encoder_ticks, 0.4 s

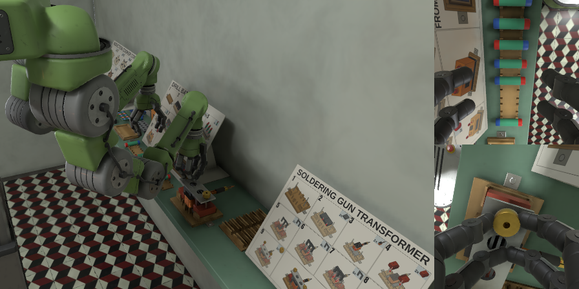R joints -35 15 26 72 118 151 133, 472 77 105, -1 1 -100, 94 34 0, 18, tips 18 -17 146, 18 17 146, -18 5 142, -18 -5 142. L joints 25 -14 66 67 105 165 79, 442 370 154, 0 0 -100, -100 1 0, 66, tips 18 41 146, 18 -41 146, -18 -41 146, -18 41 147. Torso joints 744. Base. Camera -46 -850 787, 49 74 -47, 85 -52 6
1653,2223,2347,2871,3391,3765,3557,18,18,-17,146,18,17,146,-18,5,142,-18,-5,142,2336,1883,2802,2808,3238,3926,2944,66,18,41,146,18,-41,146,-18,-41,146,-18,41,147,744,0,0,2048

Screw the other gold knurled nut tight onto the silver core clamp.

1650,2228,2310,2918,3352,3807,3803,18,18,-18,146,18,18,146,-18,6,142,-18,-6,142,2335,1882,2803,2808,3237,3927,2944,66,18,41,146,18,-41,146,-18,-41,146,-18,41,147,745,0,0,2048
